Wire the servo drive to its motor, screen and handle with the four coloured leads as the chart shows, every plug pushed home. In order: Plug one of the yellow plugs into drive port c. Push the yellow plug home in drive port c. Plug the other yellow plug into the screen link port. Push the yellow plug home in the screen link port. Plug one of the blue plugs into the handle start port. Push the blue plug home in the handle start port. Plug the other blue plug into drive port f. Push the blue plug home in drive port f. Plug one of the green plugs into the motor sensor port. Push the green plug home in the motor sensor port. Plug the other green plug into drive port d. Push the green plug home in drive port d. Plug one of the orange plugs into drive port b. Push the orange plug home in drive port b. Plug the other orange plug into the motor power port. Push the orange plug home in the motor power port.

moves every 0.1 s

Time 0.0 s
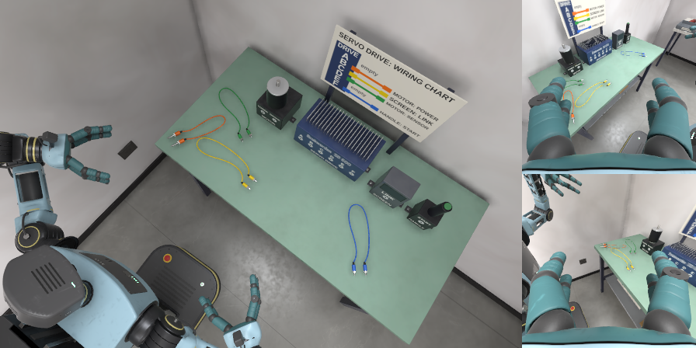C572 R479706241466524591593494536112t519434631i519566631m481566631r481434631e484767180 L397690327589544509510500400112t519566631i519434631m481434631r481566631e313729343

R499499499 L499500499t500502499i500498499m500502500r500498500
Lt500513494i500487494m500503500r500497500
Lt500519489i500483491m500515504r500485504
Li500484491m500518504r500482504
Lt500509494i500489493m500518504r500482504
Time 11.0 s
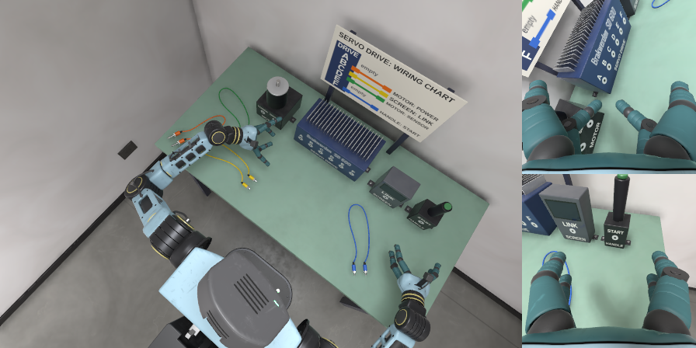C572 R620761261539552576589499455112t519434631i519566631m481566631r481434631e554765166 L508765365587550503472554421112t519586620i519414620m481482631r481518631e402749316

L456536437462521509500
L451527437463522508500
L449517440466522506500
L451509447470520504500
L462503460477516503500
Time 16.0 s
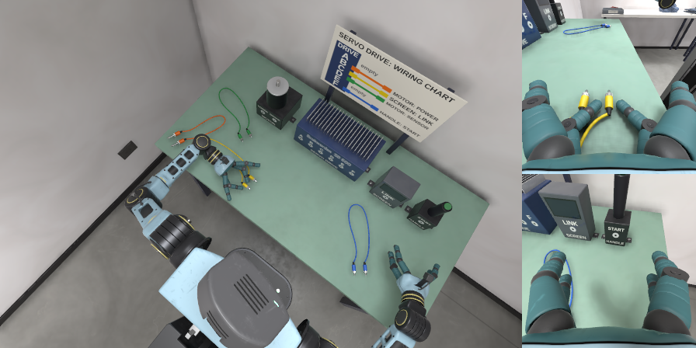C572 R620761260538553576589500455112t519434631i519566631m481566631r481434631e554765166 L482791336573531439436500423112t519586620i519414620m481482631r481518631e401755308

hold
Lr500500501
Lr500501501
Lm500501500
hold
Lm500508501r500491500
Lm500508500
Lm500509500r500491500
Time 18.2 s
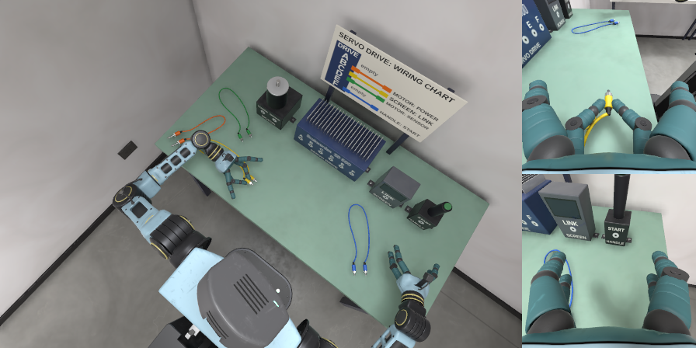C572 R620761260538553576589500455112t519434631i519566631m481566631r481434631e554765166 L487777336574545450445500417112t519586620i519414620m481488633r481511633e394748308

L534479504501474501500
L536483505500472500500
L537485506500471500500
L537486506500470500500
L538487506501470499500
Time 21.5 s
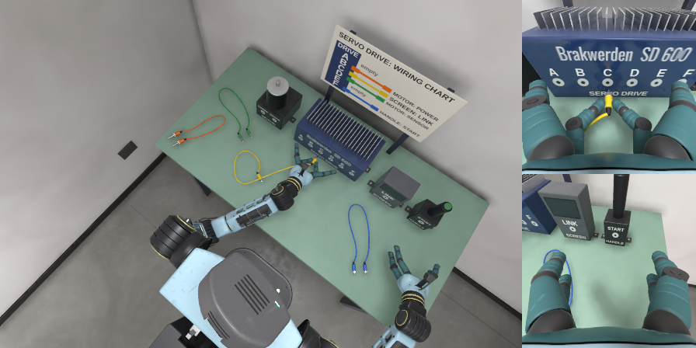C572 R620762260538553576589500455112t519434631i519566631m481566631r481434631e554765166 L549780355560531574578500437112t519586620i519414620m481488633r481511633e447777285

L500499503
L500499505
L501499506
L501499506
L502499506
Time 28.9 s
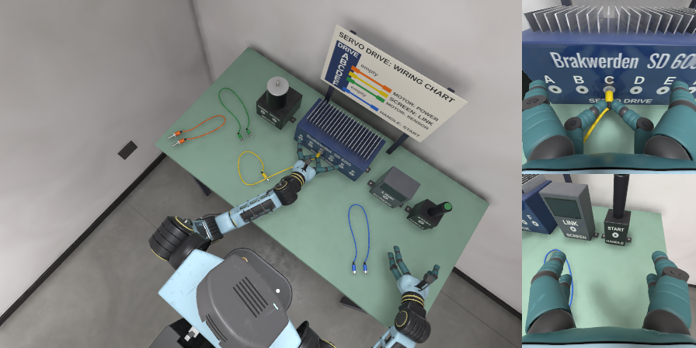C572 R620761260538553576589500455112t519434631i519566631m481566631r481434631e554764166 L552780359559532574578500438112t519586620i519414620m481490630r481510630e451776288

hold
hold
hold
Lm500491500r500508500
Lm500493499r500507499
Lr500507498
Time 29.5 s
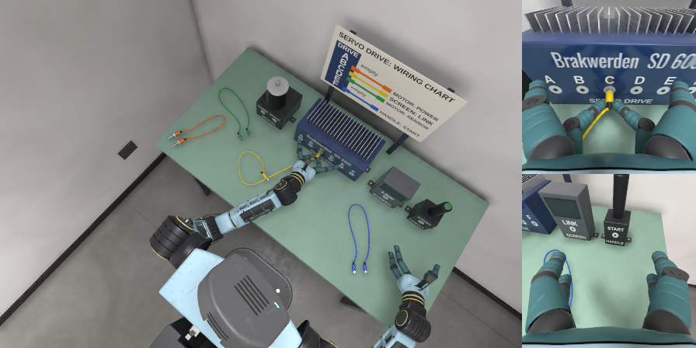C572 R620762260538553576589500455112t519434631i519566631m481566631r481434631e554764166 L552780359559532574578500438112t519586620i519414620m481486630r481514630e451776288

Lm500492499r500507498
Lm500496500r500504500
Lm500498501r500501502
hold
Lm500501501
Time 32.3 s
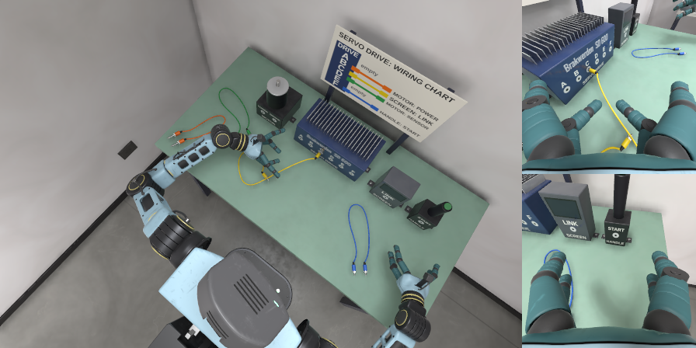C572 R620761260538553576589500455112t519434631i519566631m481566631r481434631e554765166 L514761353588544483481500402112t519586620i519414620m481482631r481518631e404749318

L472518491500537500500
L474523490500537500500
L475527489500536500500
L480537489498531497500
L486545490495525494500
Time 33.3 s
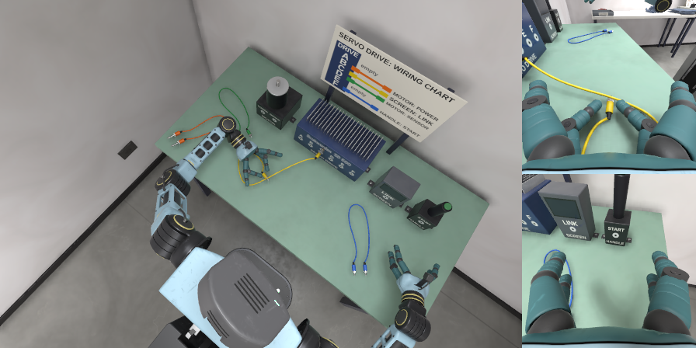C572 R620761260538553576589500455112t519434631i519566631m481566631r481434631e554765166 L501786346564530430426500433112t519586620i519414620m481482631r481518631e424756323

hold
L499500499
hold
L499501499500501500500
L500502499500504500500
L500504499500505501500
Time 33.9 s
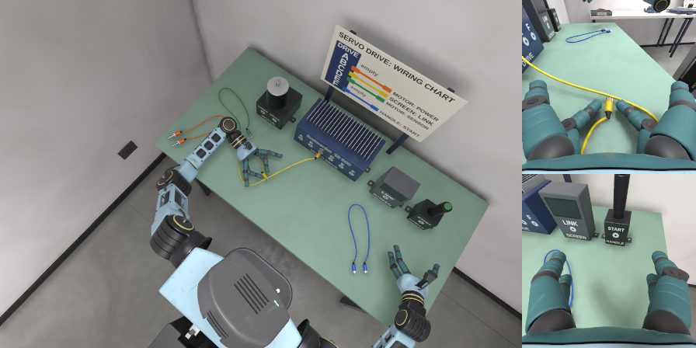C572 R620761260538553576589500455112t519434631i519566631m481566631r481434631e554765166 L501787346562531428425500434112t519586620i519414620m481482631r481518631e424756323

L500504499501506501500
L500505499501505501500
L500505499
L500505499500502500500
L499505499
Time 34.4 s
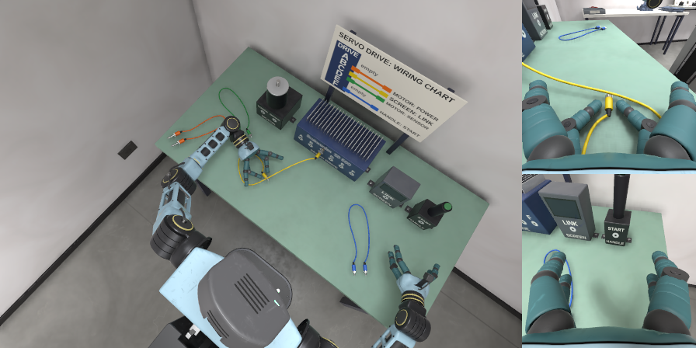C572 R620761260538553576589500455112t519434631i519566631m481566631r481434631e554765166 L501790346558531425421500439112t519586620i519414620m481482631r481518631e428756325

L499504499
L499504499
L500504499
L500504499
L500504499
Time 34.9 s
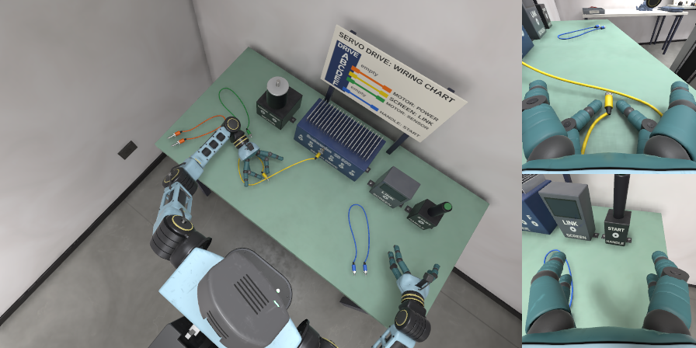C572 R620761260538553576589500455112t519434631i519566631m481566631r481434631e554765166 L501791346558531425421500439112t519586620i519414620m481482631r481518631e430756325

L499499499m500500501
Lr500499501
hold
hold
Lm500499500
L500500499r500500499
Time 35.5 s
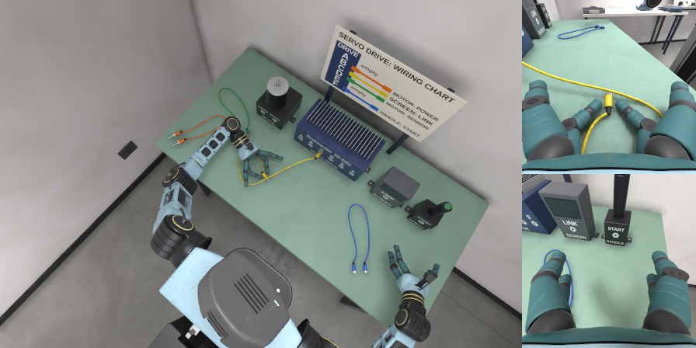C572 R620761260538553576589500455112t519434631i519566631m481566631r481434631e554765166 L501791346558531425421500439112t519586620i519414620m481482632r481518632e429756325

Lm500499499
L500499499r500501498
Lm500499499r500501498
Lr500501499
Lr500500501
Lm500500501
Lm500501501
hold
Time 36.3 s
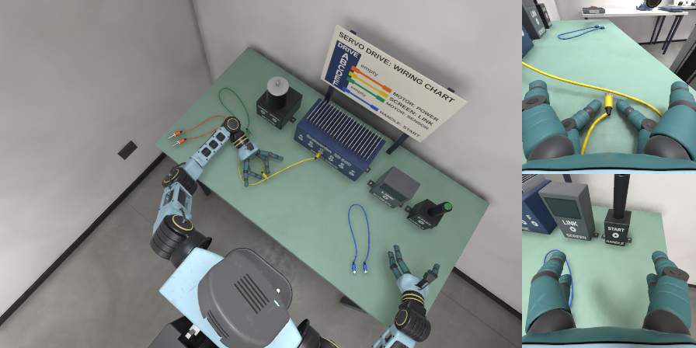C572 R620761260538553576589500455112t519434631i519566631m481566631r481434631e554765166 L501791346558531425421500439112t519586620i519414620m481482631r481518631e429756325

Lr500498500
Lm500509500r500492500
Lr500491500
Lm500509500r500492500
Lm500507499r500493500
Lm500511498r500490499
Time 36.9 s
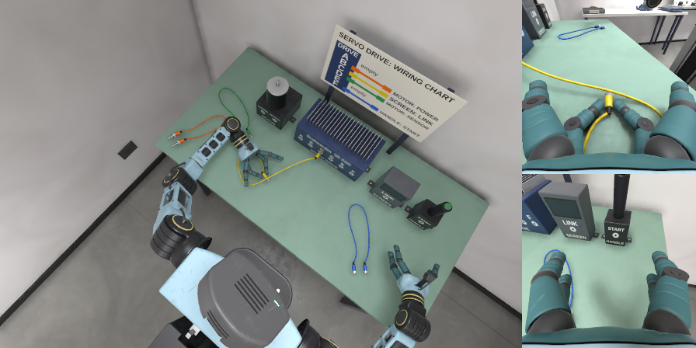C572 R620761260538553576589500455112t519434631i519566631m481566631r481434631e554765166 L501791346558531425421500439112t519586620i519414620m481487632r481513632e429756325

Lm500512497r500489498
Lm500514496r500487496
Lm500516493r500483493
Lr500484493
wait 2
L492498508
L486494516
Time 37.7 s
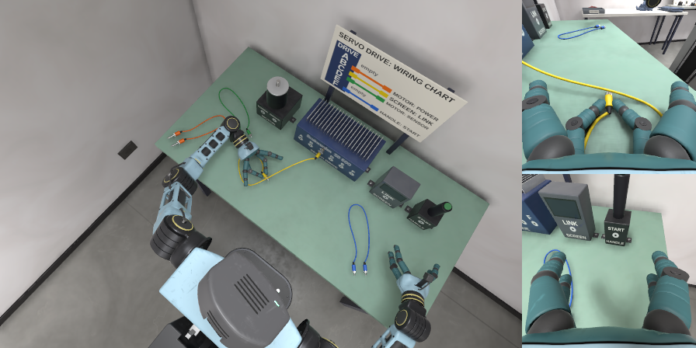C572 R620761260538553576589500455112t519434631i519566631m481566631r481434631e554765166 L500790347558531425421500439112t519586620i519414620m481488633r481512633e429756325

L484480518
L488466513
L493458507
L496458503
L498470501
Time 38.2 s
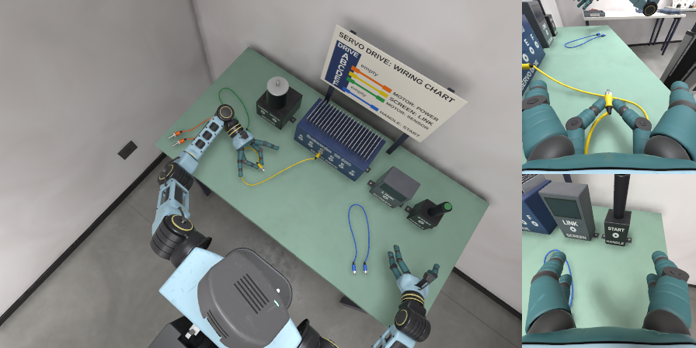C572 R620761260538553576589500455112t519434631i519566631m481566631r481434631e554765166 L497777352558532425421500439112t519586620i519414620m481488633r481512633e427752328

hold
L499494500
hold
hold
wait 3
L500500498
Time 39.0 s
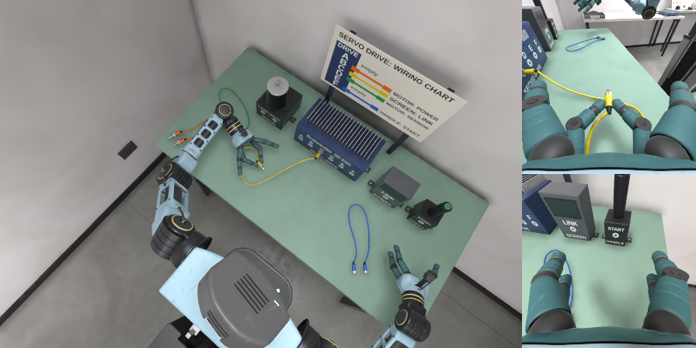C572 R620761260538553576589500455112t519434631i519566631m481566631r481434631e554765166 L496775352558531425421500439112t519586620i519414620m481488633r481512633e426751328

hold
hold
L500499499
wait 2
B500497500
B500490500
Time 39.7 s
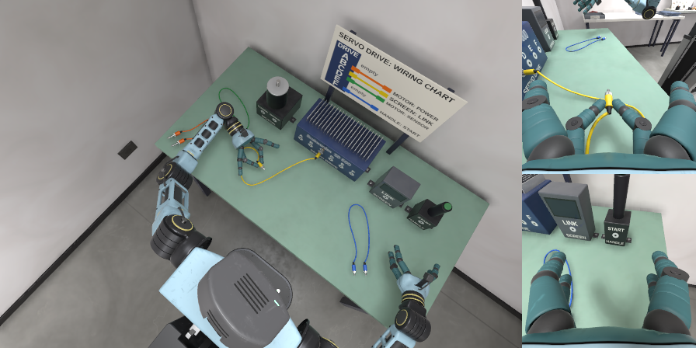C572 R620761260538553576589500455112t519434631i519566631m481566631r481434631e554765166 L497775352558531425421500439112t519586620i519414620m481488633r481512633e426751328

B501479500
B501468500
B501457500
B501449500
B502442501
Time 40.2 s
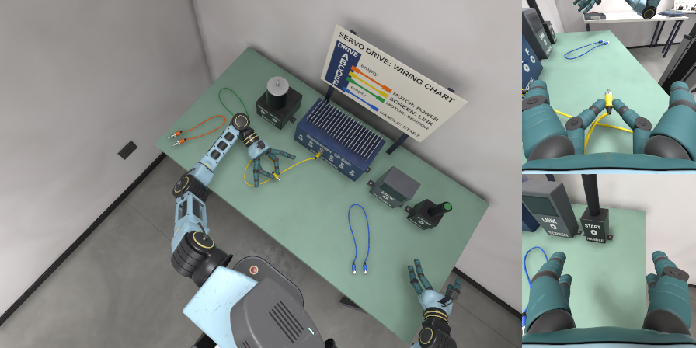C572 R637761247538553576589500455112t519434631i519566631m481566631r481434631e568765155 L514775339558531425421500439112t519586620i519414620m481488633r481512633e440751316

B502438501
B502435500
B502435500
B502436501
B501440501
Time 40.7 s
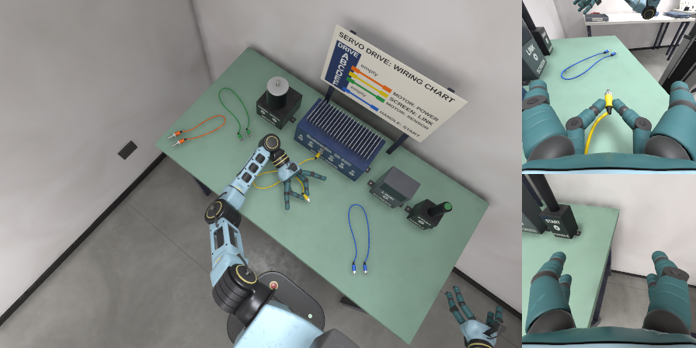C572 R664762227538553576590500455112t519434631i519566631m481566631r481434631e595765134 L541774318558531425421500439112t519586620i519414620m481488633r481512633e467751296

B501447500
B501455500
B501464500
B501474500
B501485500
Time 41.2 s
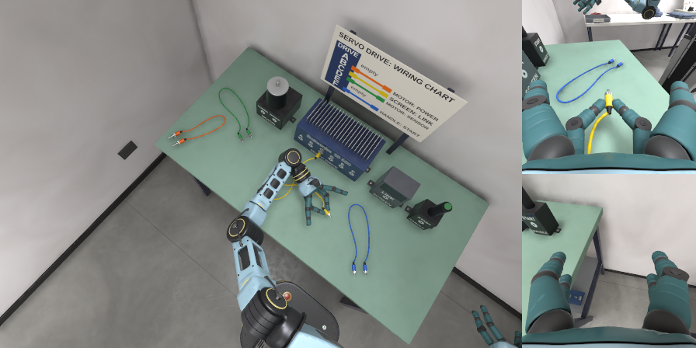C572 R680762214538553576590500455112t519434631i519566631m481566631r481434631e613765121 L557774306558532425421500439112t519586620i519414620m481488633r481512633e485751282

hold
hold
hold
hold
hold
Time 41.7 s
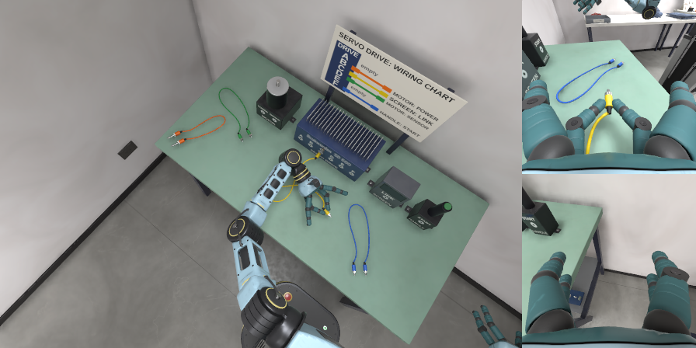C572 R680761215538553576590500455112t519434631i519566631m481566631r481434631e614765120 L556775306558531425421500439112t519586620i519414620m481488633r481512633e486751281

L503497497505499504500
L505494497510497508500
L513490498511490509500
L522486499509482508500
L531483501505475504500
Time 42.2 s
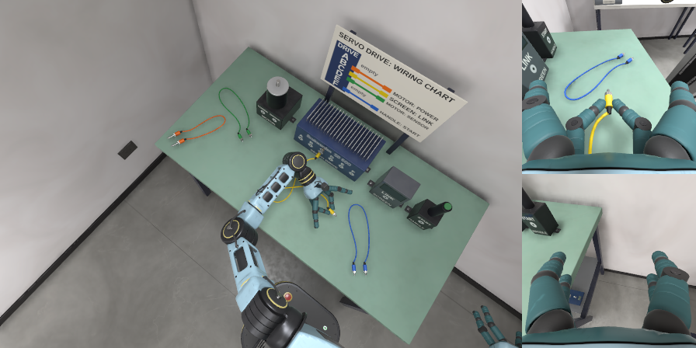C572 R680761215538553576590500455112t519434631i519566631m481566631r481434631e614765120 L562772306563546437429500429112t519586620i519414620m481488633r481512633e481750280

L535482501502471502500
L536482502500469499500
L536482502499469498500
L535483502499469497500
L534484501500469498500
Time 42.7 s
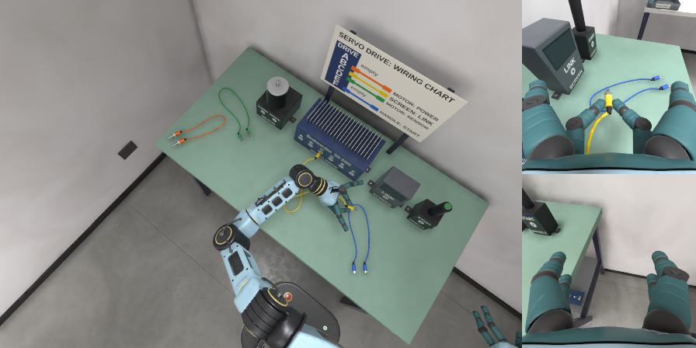C572 R680761215538553576590500455112t519434631i519566631m481566631r481434631e614765120 L577765307583546469465500406112t519586620i519414620m481488633r481512633e475752276

L532487500500469498500
L530489499500469498500
L528493497500469498500
L527495496500469498500
L525498494501469499500
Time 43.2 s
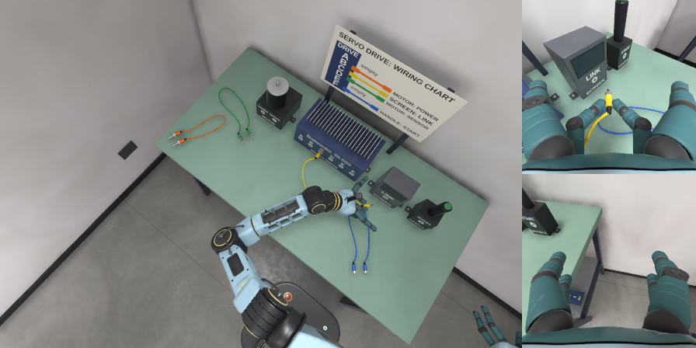C572 R680761214538553576590500455112t519434631i519566631m481566631r481434631e614765120 L590763308588546507508500400112t519586620i519414620m481488633r481512633e473754273

L523500494501470499500
L520503493500469499500
L518506494500469500500
L515510493500468500500
L514512493500468501500
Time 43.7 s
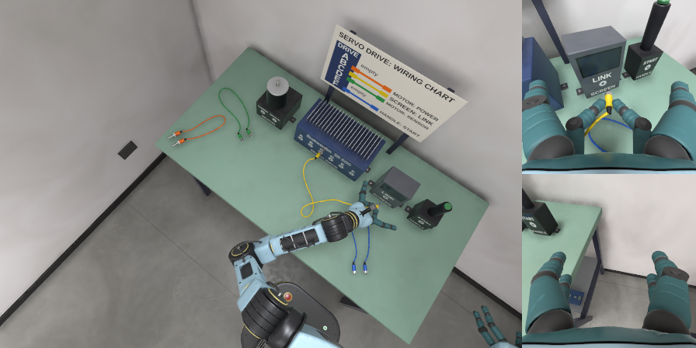C572 R680761214538553576590500455112t519434631i519566631m481566631r481434631e614765120 L598765306577546543548500412112t519586620i519414620m481488633r481512633e485767263

L514514493500468500500
L515516494501469499500
L515522499503474497500e538515463
L515526504507481494500e525509471
L513528509510489492500e512505480
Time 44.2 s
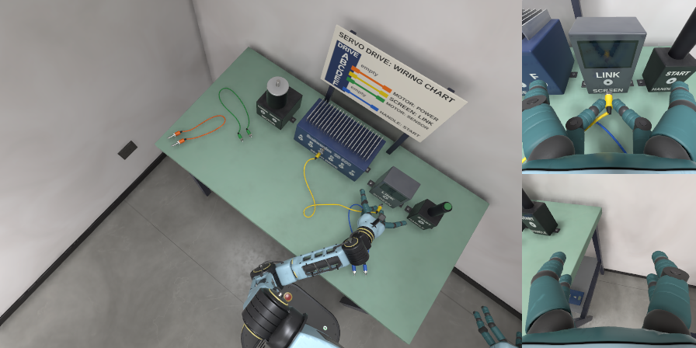C572 R680762214538553576590500455112t519434631i519566631m481566631r481434631e614765120 L604773306559541570577500436112t519586620i519414620m481488633r481512633e502776247

L511528510511495492500e504503485
L507520507508498494500
L503511503
hold
hold
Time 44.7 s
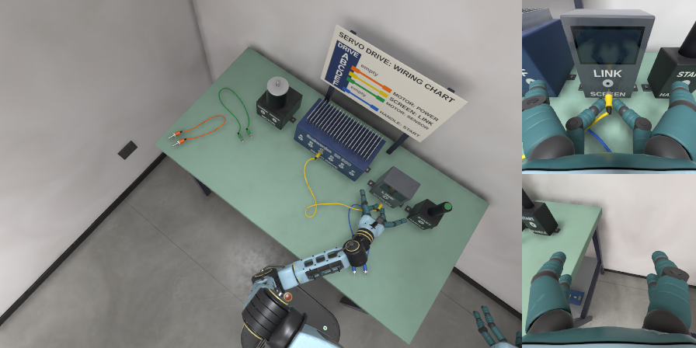C572 R680762214538553576590500455112t519434631i519566631m481566631r481434631e614764120 L607779308559531575578500438112t519586620i519414620m481488633r481512633e503776243

hold
hold
hold
hold
L498500501
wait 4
L499500501500501500500
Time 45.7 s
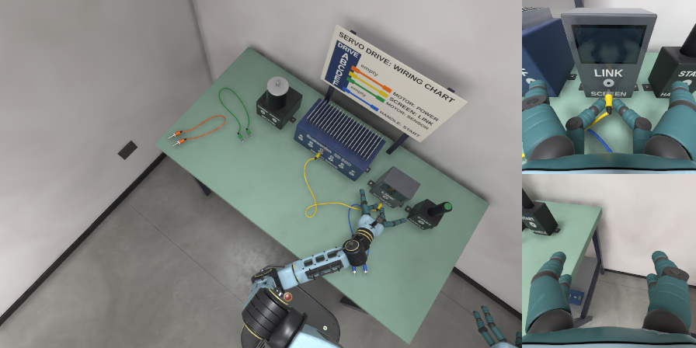C572 R680762214538553576590500455112t519434631i519566631m481566631r481434631e614764120 L606780309559531575578500438112t519586620i519414620m481488633r481512633e503776243

L500499503500502500500
L501499505500503500500
L502499506
L502499506
L502499506500501499500
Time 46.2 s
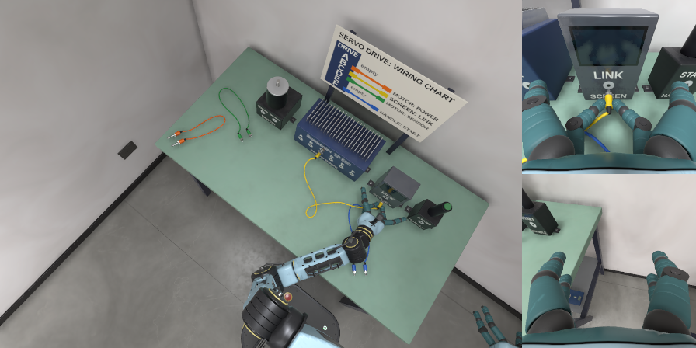C572 R680762214538553576590500455112t519434631i519566631m481566631r481434631e614764120 L607780311561531573577500436112t519586620i519414620m481488633r481512633e503776245

L502499505
L502500505
L502500505
L503500504
L503499504
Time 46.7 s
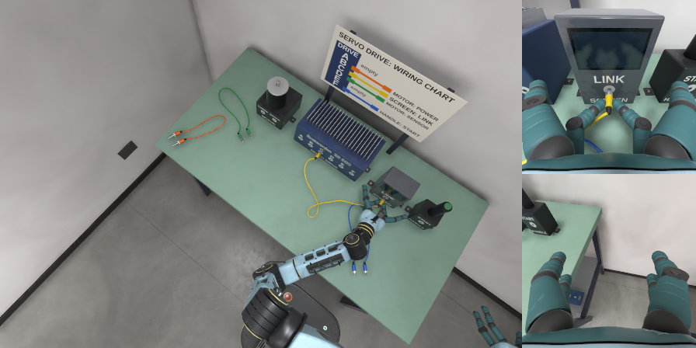C572 R680762214538553576590500455112t519434631i519566631m481566631r481434631e614764120 L609780313562531572576500435112t519586620i519414620m481488633r481512633e504775247

L502500505
L502500506
L502501505
L502500505500500500500
hold
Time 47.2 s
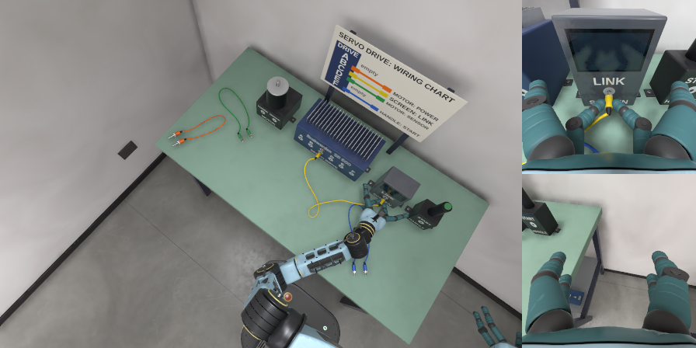C572 R680761214538553576590500455112t519434631i519566631m481566631r481434631e614764120 L610780314562532572576500435112t519586620i519414620m481488633r481512633e505775247

hold
hold
Lm500493500r500507500
Lm500491500r500509500
hold
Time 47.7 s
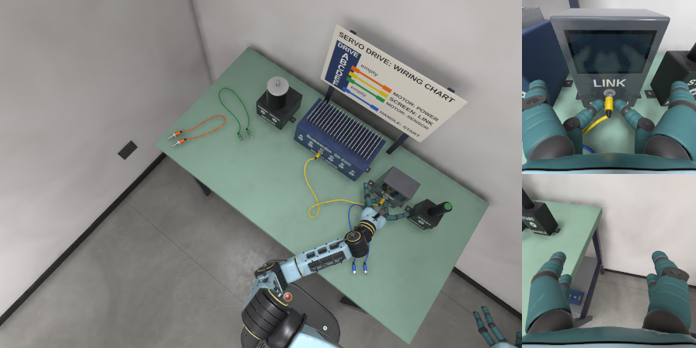C572 R680762214538553576590500455112t519434631i519566631m481566631r481434631e614764120 L610780315561532572576500435112t519586620i519414620m481483633r481517633e506775248

L500500500m500494500r500506500
Lm500499499r500501499
Lm500501499r500499499
Lm500502499r500498499
hold
Lr500499499
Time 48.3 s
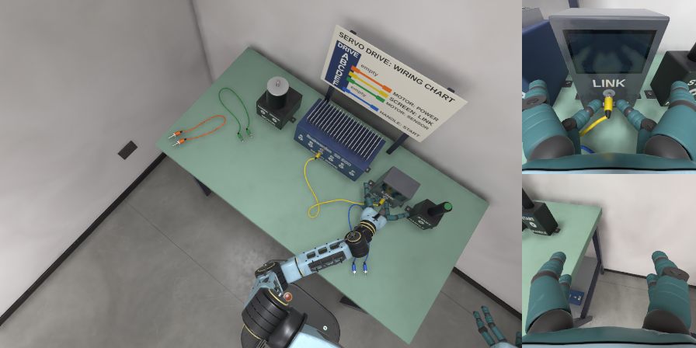C572 R680762214538553576590500455112t519434631i519566631m481566631r481434631e614764120 L610780315562531572576500435112t519586620i519414620m481481632r481519632e506775248

hold
hold
L496500497
L493501495
L491501493
L491501493
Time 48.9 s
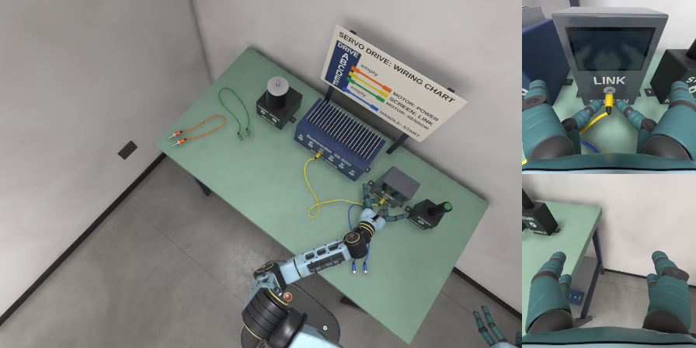C572 R680762214538553576590500455112t519434631i519566631m481566631r481434631e614764120 L609780313562531572576500435112t519586620i519414620m481482632r481518631e504775247

L493501494
hold
hold
L499500500
hold
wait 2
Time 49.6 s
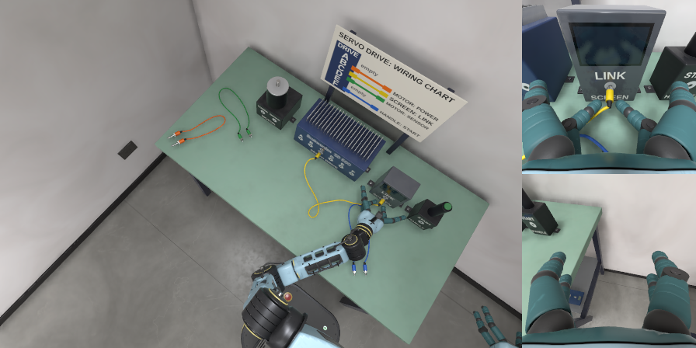C572 R680762214538553576590500455112t519434631i519566631m481566631r481434631e614764120 L608781312561531572576500435112t519586620i519414620m481482632r481518631e503776246

Lm500512498r500489498
hold
Lm500512498r500489498
Lr500489498
Lm500506498r500489498
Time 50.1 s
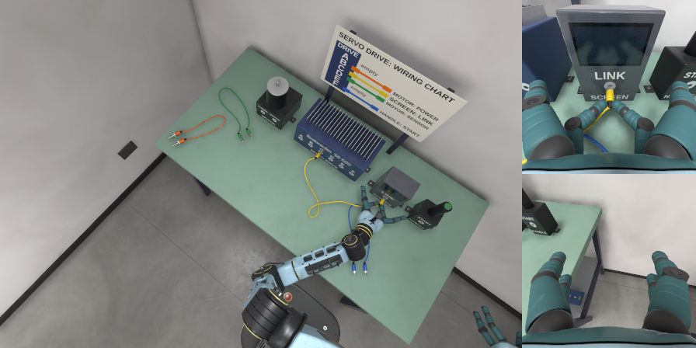C572 R680762214538553576590500455112t519434631i519566631m481566631r481434631e614764120 L608781312562531572576500435112t519586620i519414620m481489631r481511631e503776246

Lr500488497
hold
hold
hold
L500499501
L501498502e502499505
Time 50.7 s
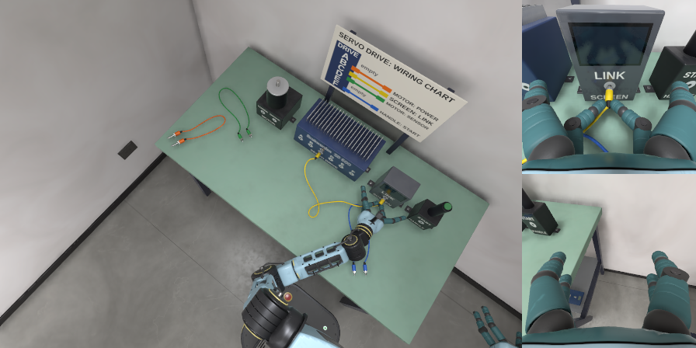C572 R680762214538553576590500455112t519434631i519566631m481566631r481434631e614764120 L608781312562532572576500435112t519586620i519414620m481488631r481509632e503776246

L503498504
L504498505m500510496
L504499507m500515494
L505499508r500492497
L505500510m500514495
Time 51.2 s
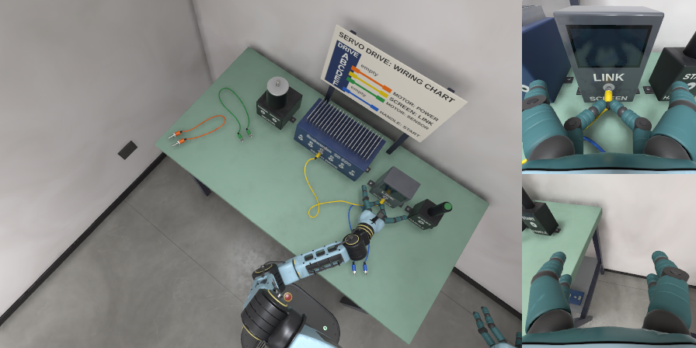C572 R680761214538553576590500455112t519434631i519566631m481566631r481434631e614765120 L608780312561532572576500435112t519586620i519414620m481489631r481508631e504775247

L506500511m500513495
L506501510m500512495
L504500508
L503500507
L502500505
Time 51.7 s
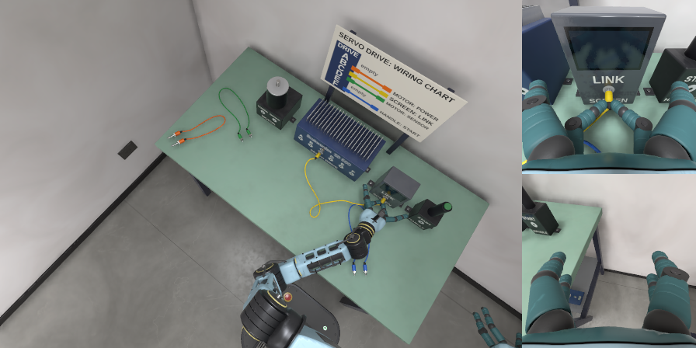C572 R680761214538553576590500455112t519434631i519566631m481566631r481434631e614765120 L609780313561532572576500435112t519586620i519414620m481491631r481510631e505775248

L500500503
hold
L500500503
L500500503
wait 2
L500500503501500500500m500491500r500509500
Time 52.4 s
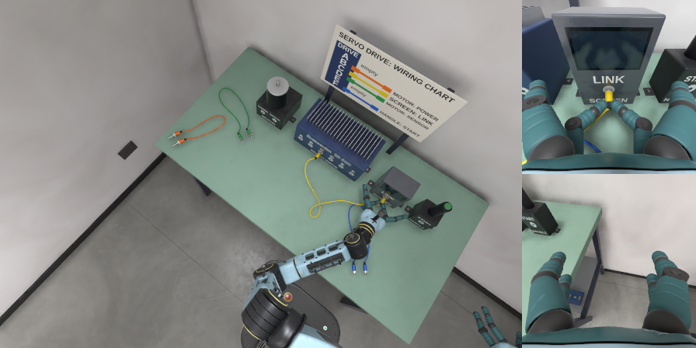C572 R680761214538553576590500455112t519434631i519566631m481566631r481434631e614765120 L609780313562532572576500435112t519586620i519414620m481491631r481510631e505775247

Lm500493499r500507499
hold
Lm500492499r500507498
Lm500496500r500504500
Lm500498501r500502501
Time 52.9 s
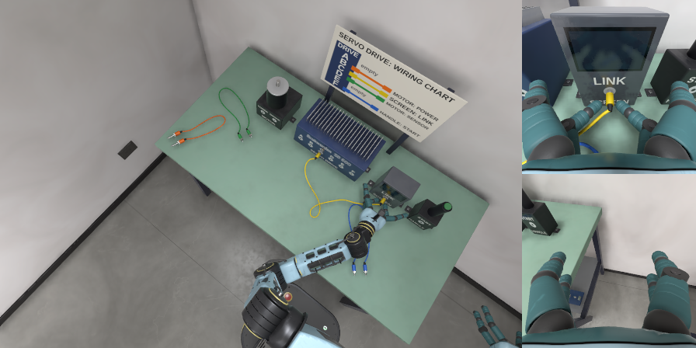C572 R680762214538553576590500455112t519434631i519566631m481566631r481434631e614765120 L610780314561532572576500435112t519586620i519414620m481481630r481519630e505775247

hold
Lr500499501
hold
hold
hold
L494487495495502503500
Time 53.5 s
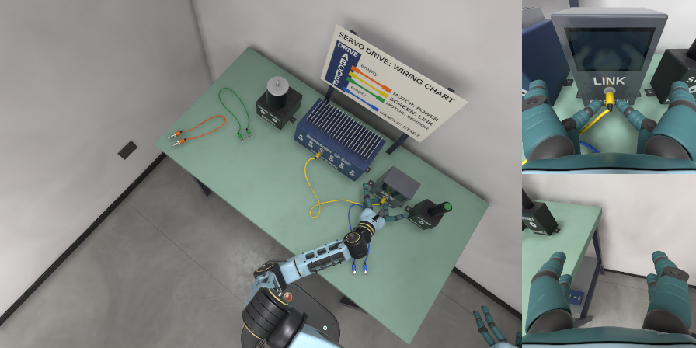C572 R680762214538553576590500455112t519434631i519566631m481566631r481434631e614765120 L609780314561532572576500435112t519586620i519414620m481481631r481519631e505775247

L490475489491505507500
L487469482490513509500e482490529
L486470477492522509500
L487477475495529506500
L488483476497534504500
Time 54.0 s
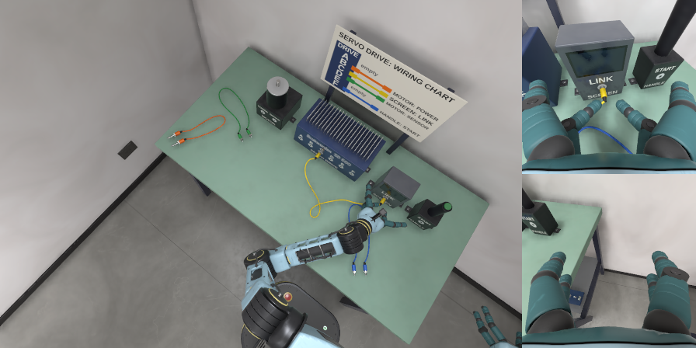C572 R680762214538553576590500456112t519434631i519566631m481566631r481434631e614764120 L605770306572545552558501419112t519586620i519414620m481481631r481518631e497772258

L489487477498535502500
L490489477499536501500
L490490477499536500500
L490491478499536500500
L490492478499536500500
